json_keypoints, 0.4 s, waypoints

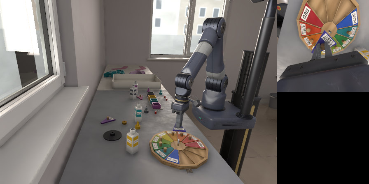R 385 273 109, 2 6 -100, 63 77 6, 14. Base. Camera 678 1009 531, -11 -94 -32, -99 10 3
{"arm": {"points": [381.9, 265.5, 228.4, 373.8, 259.5, 107.5, 395.4, 286.2, 109.7]}, "base": [0.0, 0.0, 0.000]}

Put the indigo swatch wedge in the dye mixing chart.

{"arm": {"points": [387.7, 377.9, 213.0, 384.0, 378.5, 92.7, 393.7, 396.3, 94.2]}}
